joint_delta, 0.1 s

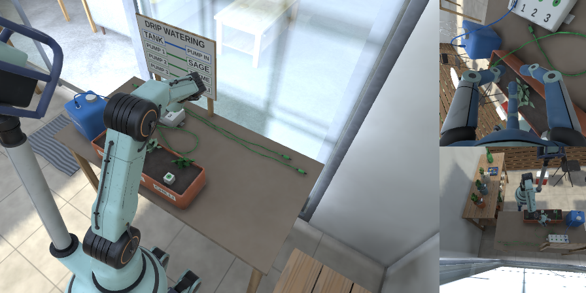R joints -10 17 92 46 64 83, 466 256 1024, -6 67 -74, -11 -74 -66, 30, tips 0 -23 147, 20 12 147, -20 12 146. Torso joints 192. Base. Camera -136 -432 1855, 53 35 -77, 55 -83 0

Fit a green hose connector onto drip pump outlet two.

R527496572602393400501t500499500i501500500m500500500 B500500500
